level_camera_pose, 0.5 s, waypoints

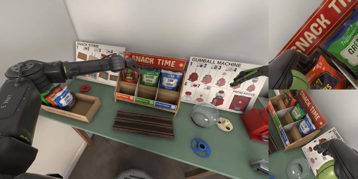R 373 245 218, -2 100 0, -31 0 95, 96, tips 15 -12 123, 21 106 124, 4 106 125, -13 107 122, -28 104 102. L -23 395 552, 0 94 35, -38 32 -87, 27, tips 15 -26 124, 21 -68 125, 4 -67 125, -12 -68 122, -27 -70 109. Base. Head 9 45. Camera 582, 0 71 70, 100 0 0
R593561305498600500469500595096t500500500i500500500m500500500r500500500l500500500 L494599388500594535462532413027t500500500i500500500m500500500r500500500l500500500 B500500500 E500500

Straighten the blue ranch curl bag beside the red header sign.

L495589384500594535462532413027t500501500m500499500l500501500
